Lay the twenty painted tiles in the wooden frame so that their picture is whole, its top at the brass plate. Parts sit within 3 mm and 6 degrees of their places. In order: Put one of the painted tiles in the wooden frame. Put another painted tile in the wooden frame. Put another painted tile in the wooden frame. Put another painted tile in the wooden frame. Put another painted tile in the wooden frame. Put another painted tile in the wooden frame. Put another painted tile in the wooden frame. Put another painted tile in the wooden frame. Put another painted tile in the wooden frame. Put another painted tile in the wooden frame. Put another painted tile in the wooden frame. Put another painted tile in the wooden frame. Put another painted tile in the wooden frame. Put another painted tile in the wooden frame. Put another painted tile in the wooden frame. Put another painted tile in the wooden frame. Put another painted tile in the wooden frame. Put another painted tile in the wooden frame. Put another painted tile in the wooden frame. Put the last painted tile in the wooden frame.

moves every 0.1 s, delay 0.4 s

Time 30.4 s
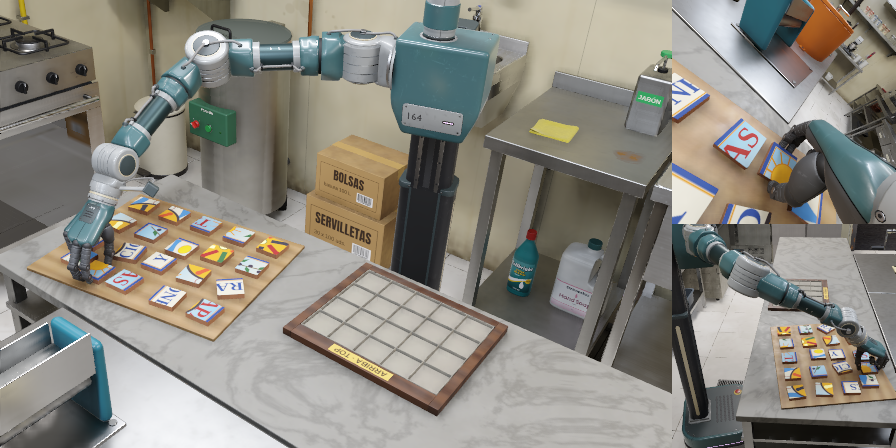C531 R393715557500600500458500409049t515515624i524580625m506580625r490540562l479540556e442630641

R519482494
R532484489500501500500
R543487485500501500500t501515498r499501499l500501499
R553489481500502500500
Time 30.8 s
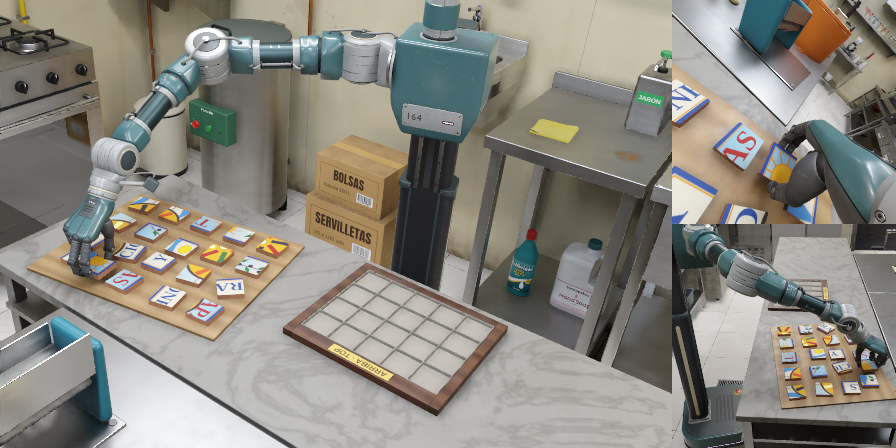C531 R393712557500600500458500409049t515515624i524579625m506579625r491540559l479540554e442628642

R559491478500502500500
R561492477500502500500r500501499l500500499
R561493477500502500500
R561495478500502500500
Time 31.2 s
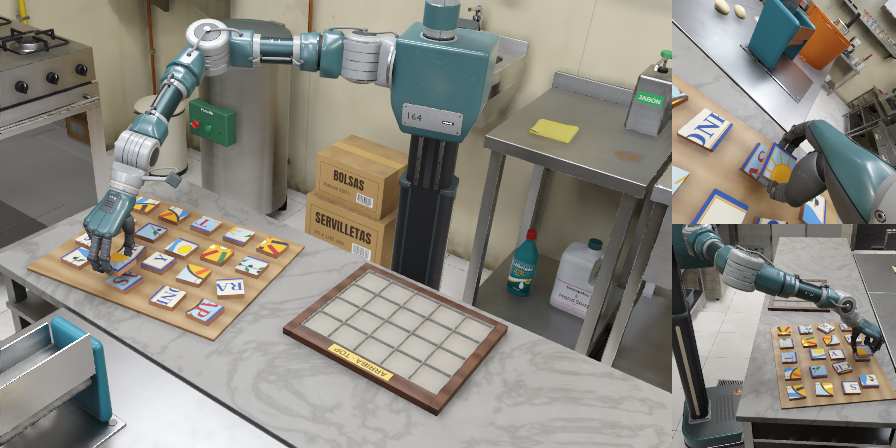C531 R408706551499600500456500410049t515515624i524579625m506579625r490541557l478541552e442624645

R561496477499502499500e504498470
R562497477500502499500
R561497477500502500500
R561497477500502500500
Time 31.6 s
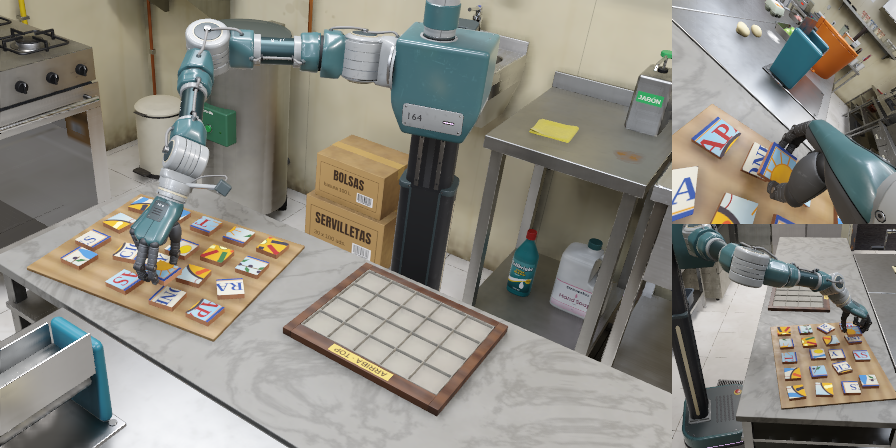C531 R433703540499600500454500411049t515515624i524579625m506579625r490542556l478542551e442623640

R561498477e514500456
R562499477500502500500e518500453
R561500477e521502454
R561500478500502500500e525505454
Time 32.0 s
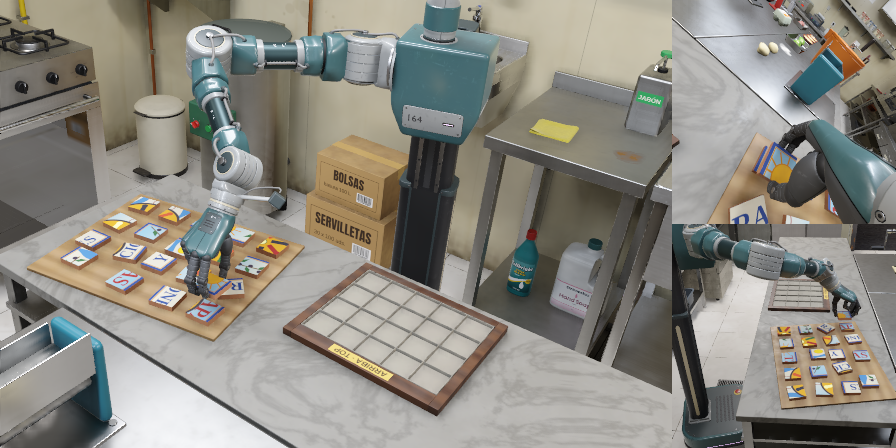C531 R459702530499600500451500413049t515515624i524579625m506579625r490542556l478542551e444623626

R561499478e529505454
R561500477499502500500e534505454
R561502477499502500500e538506456
R561502478e542506459
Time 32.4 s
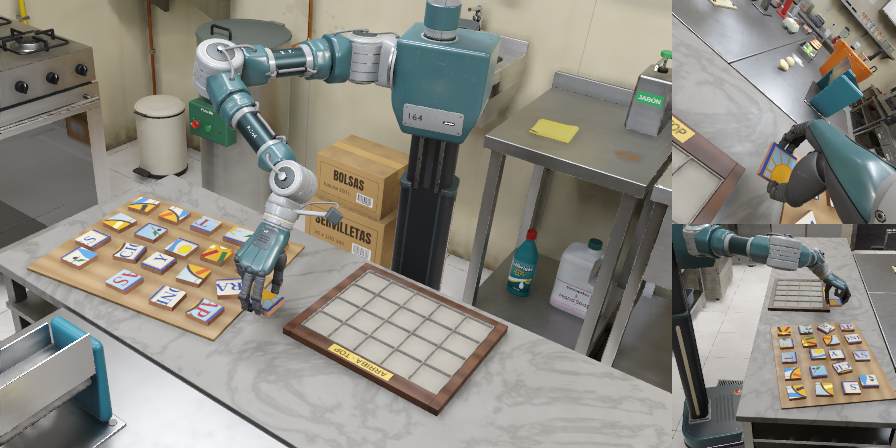C531 R485702519499600500449500414049t515515624i524579625m506579625r490542556l478542551e452623606

R561501478500502500500e545507462
R561502477e550510464
R561504477499502500500e553512468
R561505477e556512472
